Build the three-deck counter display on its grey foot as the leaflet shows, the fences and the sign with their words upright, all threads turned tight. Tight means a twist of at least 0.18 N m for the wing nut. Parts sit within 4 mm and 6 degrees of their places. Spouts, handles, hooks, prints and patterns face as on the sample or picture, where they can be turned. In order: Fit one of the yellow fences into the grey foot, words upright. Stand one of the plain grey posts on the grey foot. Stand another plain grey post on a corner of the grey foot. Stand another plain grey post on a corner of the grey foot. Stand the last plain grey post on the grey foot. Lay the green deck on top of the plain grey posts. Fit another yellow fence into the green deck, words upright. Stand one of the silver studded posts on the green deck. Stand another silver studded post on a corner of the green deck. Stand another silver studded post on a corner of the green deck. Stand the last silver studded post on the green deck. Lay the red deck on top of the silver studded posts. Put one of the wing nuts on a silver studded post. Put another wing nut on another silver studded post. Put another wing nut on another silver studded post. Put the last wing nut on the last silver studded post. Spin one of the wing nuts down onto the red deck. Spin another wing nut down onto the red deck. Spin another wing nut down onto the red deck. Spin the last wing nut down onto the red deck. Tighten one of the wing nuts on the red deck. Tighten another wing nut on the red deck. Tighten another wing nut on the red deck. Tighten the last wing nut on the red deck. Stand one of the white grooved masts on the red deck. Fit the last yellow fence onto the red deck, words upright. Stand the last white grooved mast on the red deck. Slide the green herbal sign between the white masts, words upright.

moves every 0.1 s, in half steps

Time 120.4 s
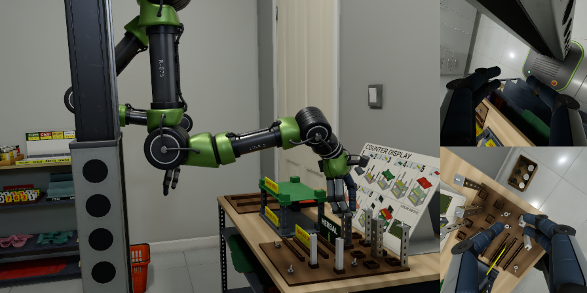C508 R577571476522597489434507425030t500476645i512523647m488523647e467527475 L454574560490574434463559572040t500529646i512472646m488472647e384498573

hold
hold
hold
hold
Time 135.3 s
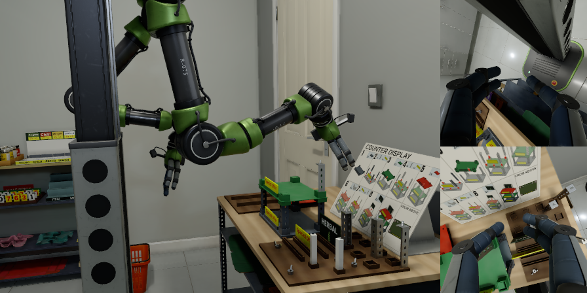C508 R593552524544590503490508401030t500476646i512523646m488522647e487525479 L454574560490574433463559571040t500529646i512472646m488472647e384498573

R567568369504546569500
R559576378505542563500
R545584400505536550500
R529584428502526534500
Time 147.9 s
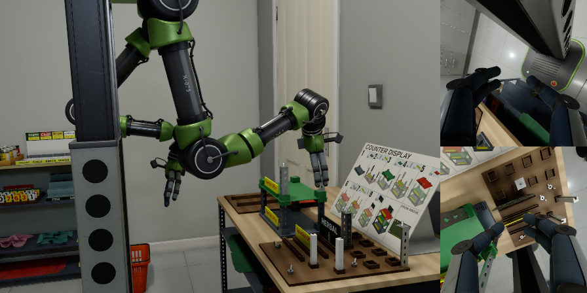C508 R572564524514599492489494401030t500477645i512523646m488523646e486535480 L454584560490574433463560571040t500529646i512472646m488472647e384508573

hold
hold
hold
R500500497502498499500
R512500486503494495500
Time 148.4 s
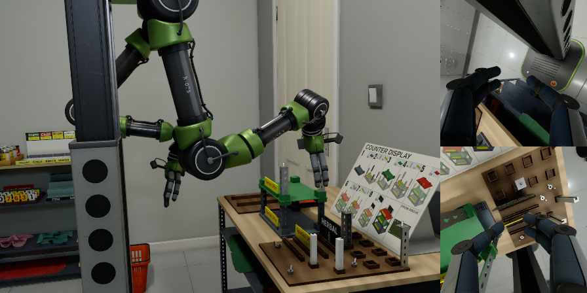C508 R572564524514599492489494401030t500477645i512523646m488523646e486536480 L454584560490574433463559571040t500529646i512472646m488472647e384508573

R527500470506486488500
R550500447508476478500
R569500429510468468500
R586498410513464456500
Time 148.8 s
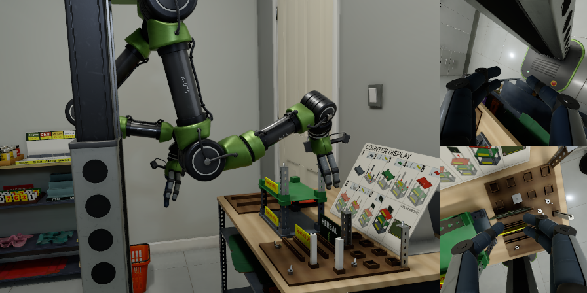C508 R579564517525597499500499400030t500477645i512523646m488523646e486536478 L454584560490574433463559571040t500529646i512472646m488472647e384508573

R595498398515462449500
R599496390516462441500
R599498387515464436500
R596504389514470432500 L500500500
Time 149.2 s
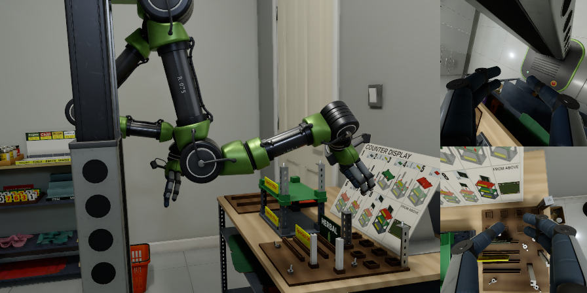C508 R594563502549586514520504402030t500477645i512523646m488523646e487536474 L454584560490574433463559571040t500529646i512472646m488472647e384508573

R590514394514474432500
R572534411512482442500
R553550432509488454500
R528558462506494472500
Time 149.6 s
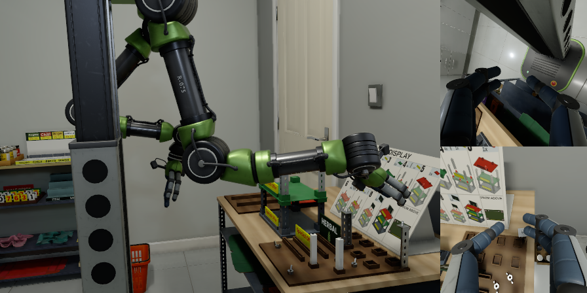C508 R610568484575559530536502407030t500477645i512523646m488523646e490535469 L454584560490574433463559571040t500529646i512472646m488472647e384508573

R512552483
R502534496
R498516501
hold
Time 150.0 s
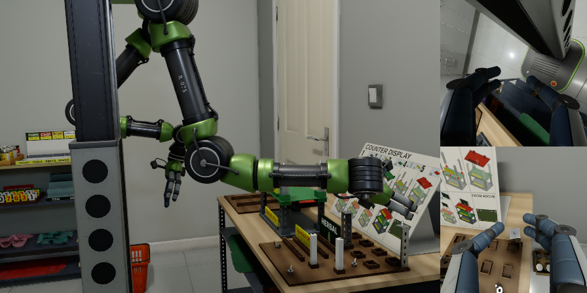C508 R612574482578554531537500407030t500477645i512523646m488523646e492535468 L454584560490574433463559571040t500529646i512472646m488472647e384508573

hold
hold
R498510501
R498520501501502502500
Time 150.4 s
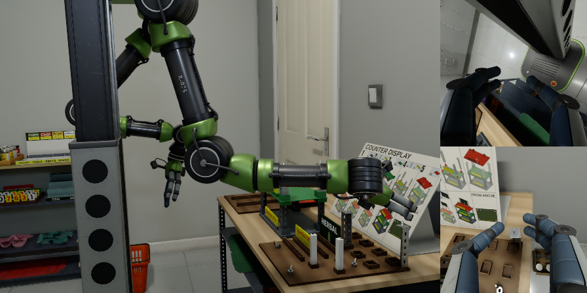C508 R612575482578555531537500407030t500477645i512523646m488523646e492535469 L454584560490574433463559571040t500529646i512472646m488472647e384508573

R498538501
R497550500
R497558500
R497556500t500503500i500496500m500497500
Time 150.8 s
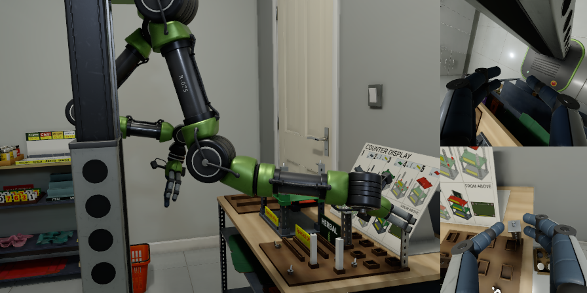C508 R611584482578555531536501407030t500477645i512523646m488523646e493534468 L454584560490574433463559571040t500529646i512472646m488472647e384508573

R500548500t500504500i500495500m500496500
R498542501
R498534501t500504500i500495500m500496500
R497528500t500504500i500495500m500496500
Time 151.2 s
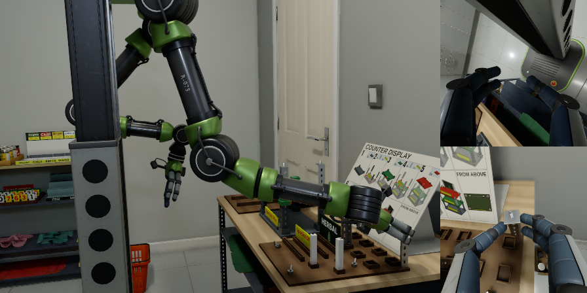C508 R612591482578555531536501407020t500481645i512517647m488519646e495534468 L454584560490574433463559571040t500529646i512472646m488472647e384508573

R500518497i500495500m500496500
R504508492t500504500i500495500m500496500
R505502491t500504500i500495500m500496500
R505498491i500495500m500496500
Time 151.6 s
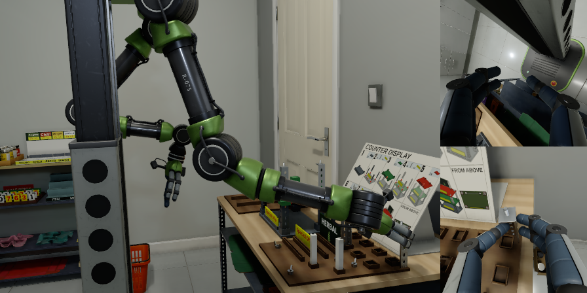C508 R612593481578555531536501407012t500485645i512513647m488514646e496533467 L454584560490574433463559571040t500529646i512472646m488472647e384508573

R504498492t500499501i500499500m500496501
R502498493t500499500m500496500
Ri500500499m500495500
Rm500494500
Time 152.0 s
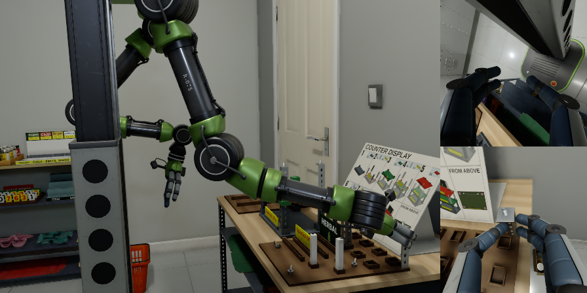C508 R613593480578555531536501407011t500484646i512512647m488510647e497533467 L454584560490574433463559571040t500529646i512472646m488472647e384508573

hold
Rt500505498i500496499m500498498
Rt500510497i500492498m500495497
Rt500513495i500489496m500493496
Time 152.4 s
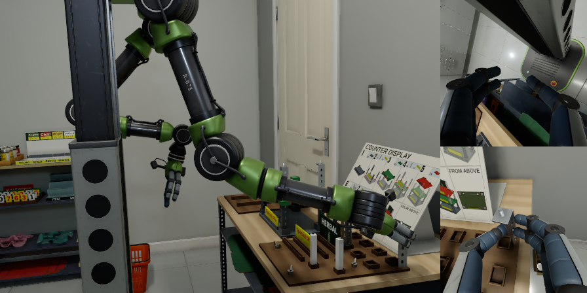C508 R613593480578555531536501407002t500489644i512509646m488505645e497533467 L454584560490574433463559571040t500529646i512472646m488472647e384508573

hold
Rt500509496i500491496m500494497
Ri500491497
hold
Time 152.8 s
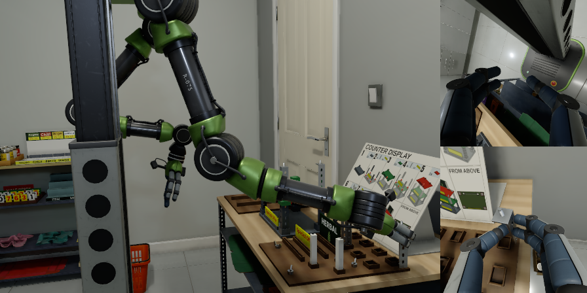C508 R613593480578555531536501407000t500489644i512508646m488505645e497533467 L454584560490574433463559571040t500529646i512472646m488472647e384508573

hold
hold
R497480500
R497460503
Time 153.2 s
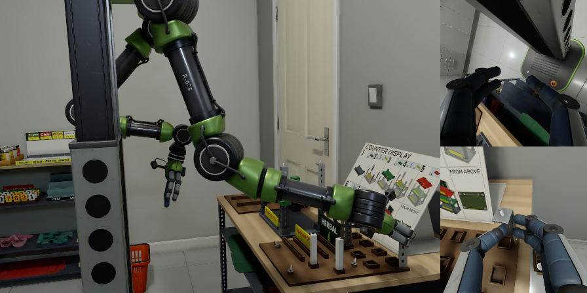C508 R613591480578555531536501407000t500489644i512508646m488505645e497533467 L454584560490574433463559571040t500529646i512472646m488472647e384508573

R496436514499494498500
R494422533500486500500
R487414567500470500500
R480414596500458500500
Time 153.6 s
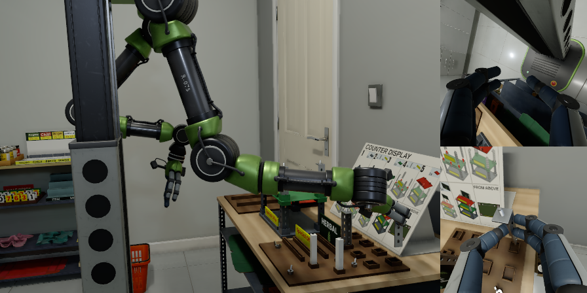C508 R611579487574555538546501411000t500489644i512508646m488505645e495534468 L454584560490574433463559571040t500529646i512472646m488472647e384508573

R474418621500448500500
R472422631500444500500
R470428635501444502500
R467434637501444502500
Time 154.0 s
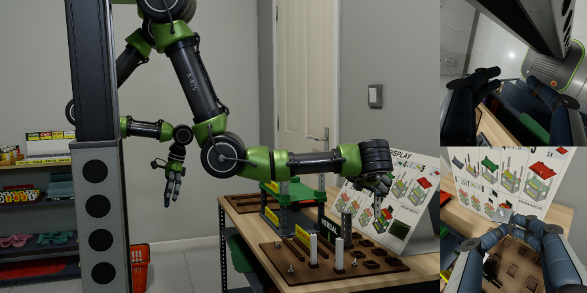C508 R607566509558556559571501429000t500489644i512508646m488505645e500532471 L454584560490574433463559571040t500529646i512472646m488472647e384508573

R464436640503446503500
R462438641503446503500
R458442642504448505500
R455446642504450505500
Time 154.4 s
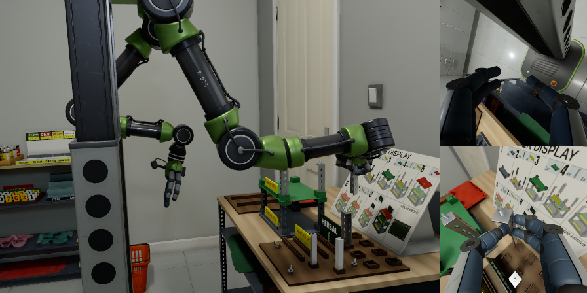C508 R600556533536556575589503454000t500489644i512508646m488505645e508529476 L454584560490574433463559571040t500529646i512472646m488472647e384508573

R453454643504452505500
R451460643504456502500
R447468645504458499500
R443474646504460499500
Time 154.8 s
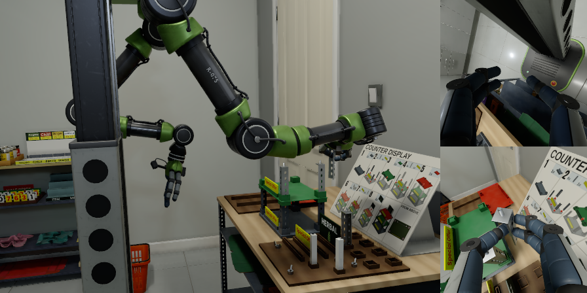C508 R592550558515555582598505479000t500489644i512508646m488505645e516525485 L454584560490574433463559571040t500529646i512472646m488472647e384508573

R442480647503462497500
R440484646502462496500
R439490644501462494500
R437494641501462494500i500491496m500495498
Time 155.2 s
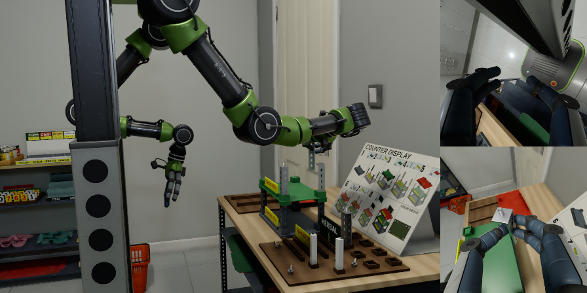C508 R582548583497554584600503501000t500489644i512508646m488505645e522518497 L454584560490574433463559571040t500529646i512472646m488472647e384508573

R439508631499466493500
R445522614498472494500
R461536575499482496500
R479540538499490498500
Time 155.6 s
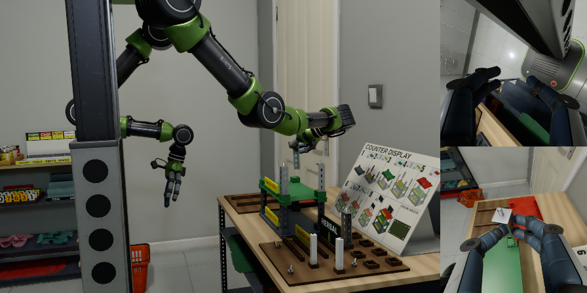C508 R573552602486555583599500517000t500489644i512508646m488505645e527509510 L454584560490574433463559571040t500529646i512472646m488472647e384508573

R492532509
hold
hold
hold
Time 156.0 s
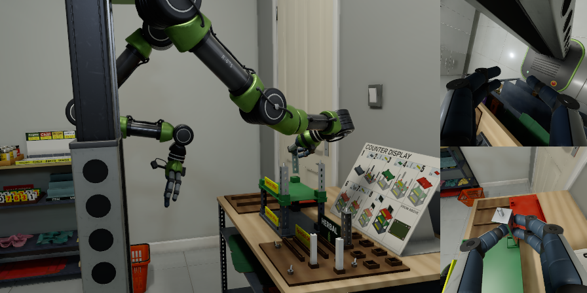C508 R573555602485555582598500518000t500489644i512508646m488505645e528507512 L454584560490574433463559571040t500529646i512472646m488472647e384508573

hold
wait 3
R499498496
hold
hold
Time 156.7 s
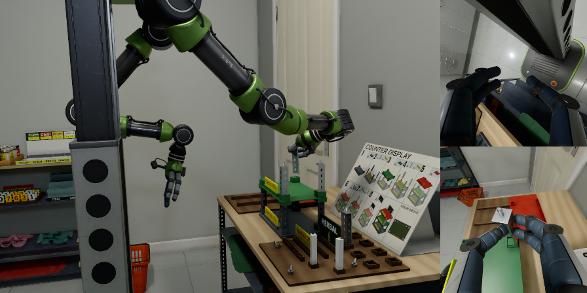C508 R573555602485555582598500518000t500489644i512508646m488505645e528507512 L454584560490574433463559571040t500529646i512472646m488472647e384508573

hold
R492492483501504504500
R482484465501508507500
R467474437501514507500
R453468417501518507500
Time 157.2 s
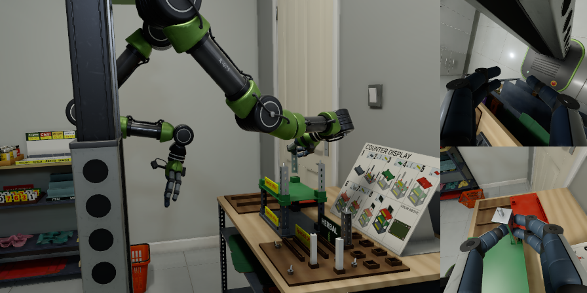C508 R571554598487555583599503514000t500489644i512508646m488505645e523513507 L454584560490574433463559571040t500529646i512472646m488472647e384508573

R445484403501524504500
R443508404501526502500
R458534431502520499500
R477546465 L499500498
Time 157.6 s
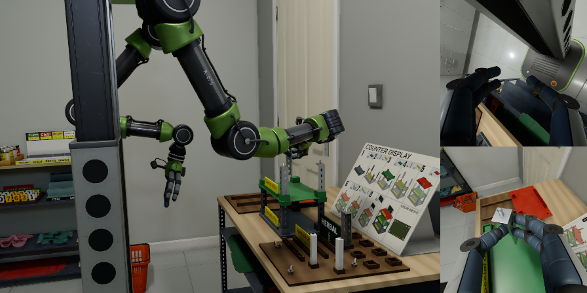C508 R562554582498555584600504500000t500489644i512508646m488505645e506528493 L454584560490574433463559571040t500529646i512472646m488472647e384508573

R494538489
hold
hold
R499500498t500508497i500490495
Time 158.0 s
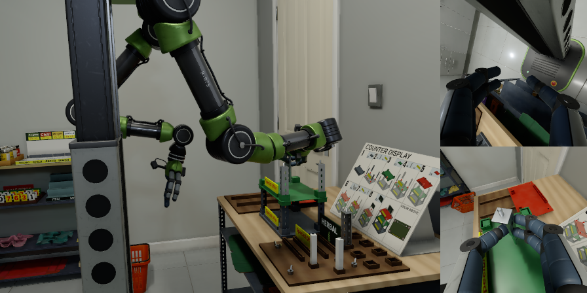C508 R562559581499554584600504498000t500489644i512508646m488505645e504529492 L454584560490574433463559571040t500529646i512472646m488472647e384508573

hold
hold
hold
hold
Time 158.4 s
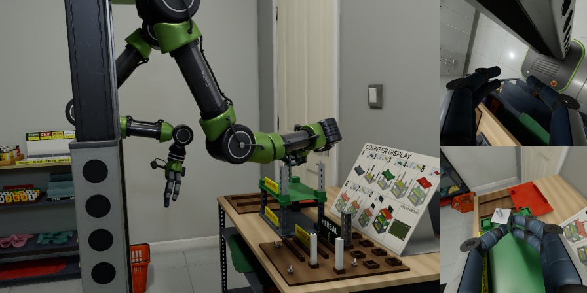C508 R562559581499554584600504498000t500489644i512507645m488505645e504529492 L454584560490574433463559571040t500529646i512472646m488472647e384508573

R497502500500500503500
R497506500
R497510500498500504500
R498510501
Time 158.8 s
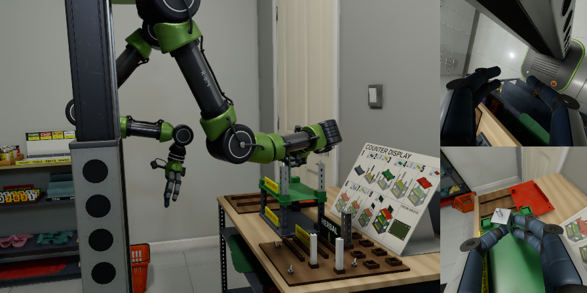C508 R562560581498555584600506498000t500489644i512507645m488505645e505529492 L454584560490574433463559571040t500529646i512472646m488472647e384508573

R497512500
R497512500i500492497m500494498
R499512498
R499510498
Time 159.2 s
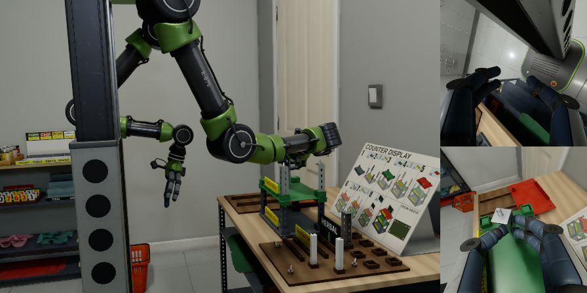C508 R561562582498555584600506498000t500489644i512507645m488505645e505529493 L454584560490574433463559571040t500529646i512472646m488472647e384508573

R499508498
R499506498
hold
R499500498
hold
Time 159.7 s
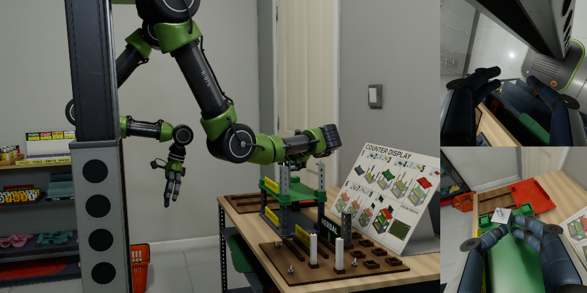C508 R561563582498555584600506498000t500489644i512507645m488504645e505529493 L454584560490574433463559571040t500529646i512472646m488472647e384508573

hold
Rt500505498i500496498m500497499
Rt500499500i500499500m500499500
Rt500498500i500502500m500502500
Rt500497500i500503500m500503500
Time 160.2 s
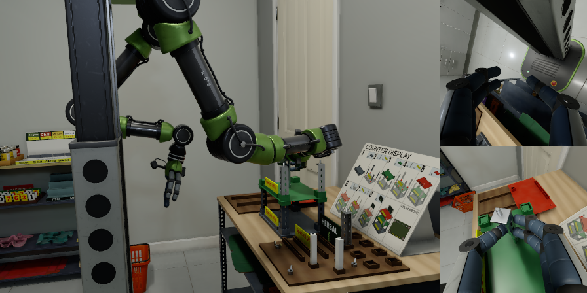C508 R562564581498555584600506498003t500487644i512508646m488505645e505529493 L454584560490574433463559571040t500529646i512472646m488472647e384508573

Rt500497500i500504500m500504500
Rt500492500i500510500m500512500
Rt500484501i500517501m500520501
Rt500488501i500516501
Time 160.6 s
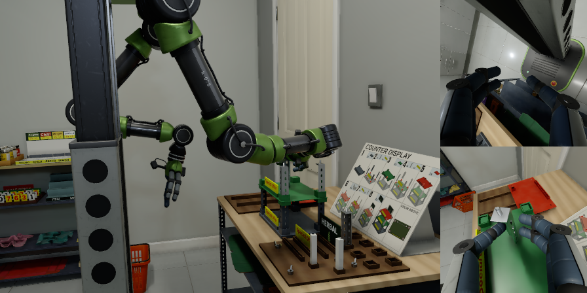C508 R562564581498555584600506498026t500476645i512520646m488519646e505529493 L454584560490574433463559571040t500529646i512472646m488472647e384508573

Rt500492501m500512501
Rm500506500
hold
Rt500499500i500501500
hold
R497498500
R494500499
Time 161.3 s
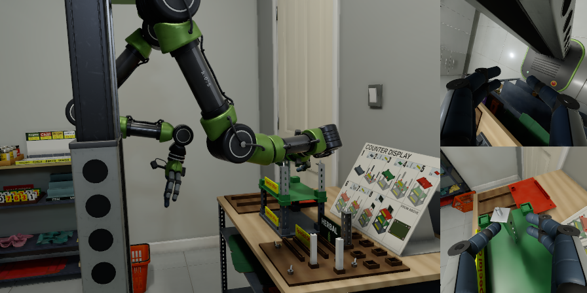C508 R562564582498555584600506498040t500471646i512528647m488528646e505529493 L454584560490574433463559571040t500529646i512472646m488472647e384508573

R492500499
R490500500
R490498500
R490498500
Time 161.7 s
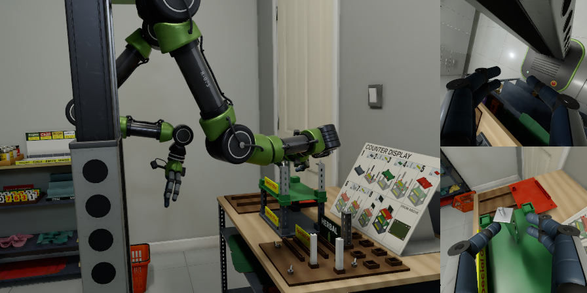C508 R560564582498555584600506498040t500471646i512528647m488528646e504529492 L454584560490574433463559571040t500529646i512472646m488472647e384508573

R489498499
R490490500
R493472501
R497452500
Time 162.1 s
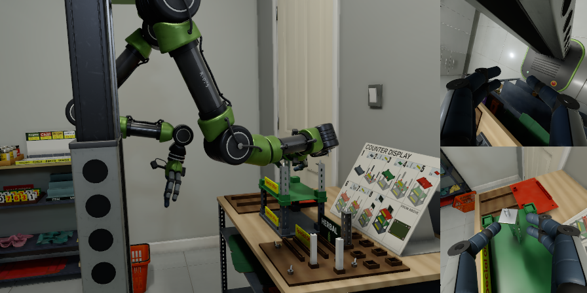C508 R559562582498555583600506498040t500471646i512528647m488528646e503529492 L454584560490574433463559571040t500529646i512472646m488472647e384508573

R499436498
R499420498
R497406497500500497500
R501404479498502478500t500505500i500495500m500496500
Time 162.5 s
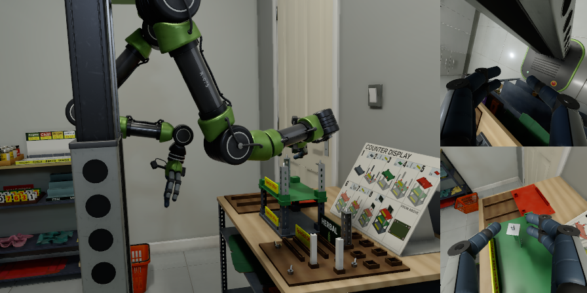C508 R559550582498555583600506498040t500471646i512528647m488528646e503529492 L454584560490574433463559571040t500529646i512472646m488472647e384508573

R504414448496506447500
R508436411487510420500i500496500m500496500
R511460380479516407500t500503499i500498499
R513478366471520410500t500507498i500495499m500495499
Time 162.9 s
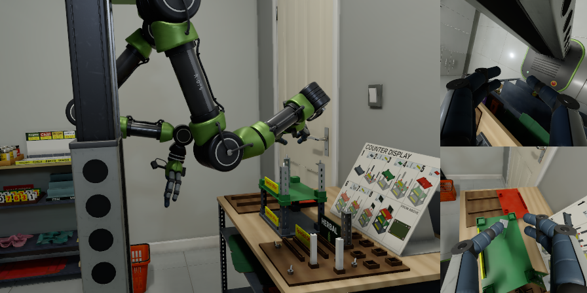C508 R561539573519556581597475495031t500476646i512523647m488524646e494533486 L454584560490574433463559571040t500529646i512472646m488472647e384508573

R514486365466522422500t500500501i500499500m500499500
R512490385467520440500t500498501i500501501
R511492412473518457500m500501501
R508496442481512474500
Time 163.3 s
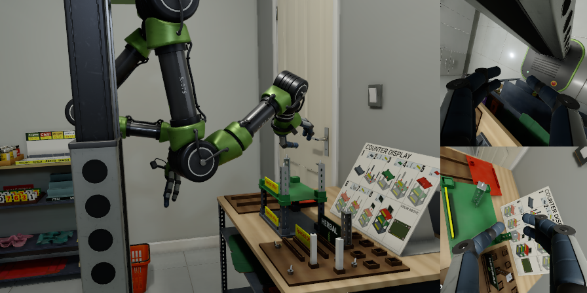C508 R564536549554554564575434494029t500476646i512522647m488523646e480536478 L454584560490574433463559571040t500529646i512472646m488472647e384508573

R505498471
hold
R500500497
hold
hold
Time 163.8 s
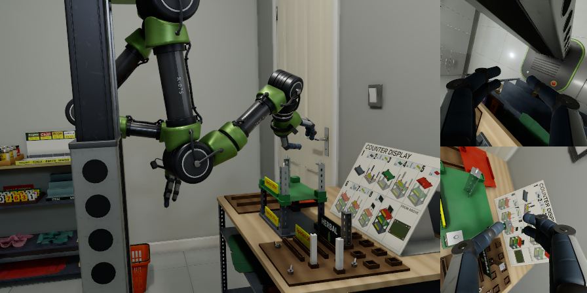C508 R565536546559554560571429494030t500476646i512523647m488523647e478537477 L454584560490574433463559571040t500529646i512472646m488472647e384508573

hold
hold
R500502500
hold
hold
R500500500
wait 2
B500502500
